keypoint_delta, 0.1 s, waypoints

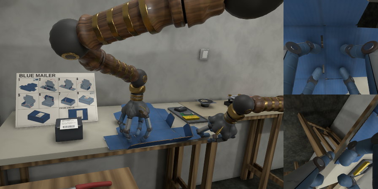R 369 457 960, -20 83 52, -6 -54 84, 15, tips 0 0 179, 34 0 132, 0 34 132, -34 0 133. L -18 434 921, -3 100 -1, -40 -3 -92, 70, tips 0 45 179, 45 0 179, 0 -45 179, -44 0 179. Base. Camera 457, 1 24 97, 100 -5 0

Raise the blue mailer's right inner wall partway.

R493509517495491513497494504i500500500m500500500r500500500 L500505500495500494499502503t500500500i499502500m501496501r500500500 B500500500
